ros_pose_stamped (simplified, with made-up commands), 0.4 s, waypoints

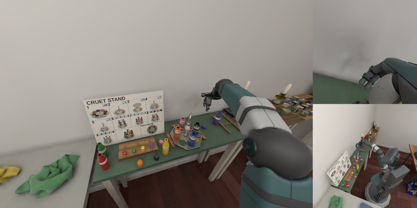R 705 178 150, 0 0 -100, 97 24 0, 35, tips 15 22 124, 24 71 125, 6 72 125. Base. Camera 19 214 571, 74 38 -55, 46 -89 0
pose: {position: {x: 0.7055, y: 0.1783, z: 0.1497}, orientation: {x: -0.615, y: -0.788, z: 0.000, w: 0.001}}
gripper: {position: 0.0346}
thumb: {thumb_x: 0.0153, thumb_y: 0.0217, thumb_z: 0.1240}
index: {index_x: 0.0240, index_y: 0.0711, index_z: 0.1253}
middle: {middle_x: 0.0060, middle_y: 0.0716, middle_z: 0.1249}
base: {forward: 0.0000, left: 0.0000, turn_left: 0.000}

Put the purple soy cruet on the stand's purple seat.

pose: {position: {x: 0.7277, y: 0.1161, z: 0.1618}, orientation: {x: -0.652, y: -0.758, z: 0.000, w: 0.001}}
gripper: {position: 0.0254}
thumb: {thumb_x: 0.0154, thumb_y: 0.0294, thumb_z: 0.1230}
index: {index_x: 0.0229, index_y: 0.0661, index_z: 0.1243}
middle: {middle_x: 0.0060, middle_y: 0.0668, middle_z: 0.1238}
base: {forward: 0.0001, left: 0.0000, turn_left: 0.000}
